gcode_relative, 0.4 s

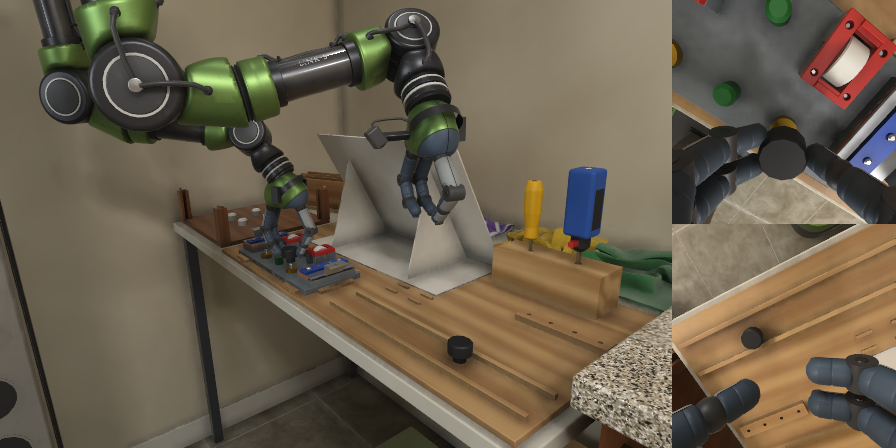R 415 -418 197, 0 0 -100, 35 94 0, 28, tips 0 -23 130, 12 22 131, -12 22 131. L 388 -65 71, -1 0 -100, 50 -86 0, 25, tips 0 22 145, 12 -20 146, -12 -20 146. Base. Camera -18 -831 366, 54 80 -28, 82 -57 -5

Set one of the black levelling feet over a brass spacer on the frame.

T1 G91 G1 X0.0 Y0.0 Z0.0 A0.0 B0.0 C0.0 S27.5
T2 G91 G1 X0.2 Y-0.4 Z-8.3 A0.0 B0.0 C0.0 S10.4
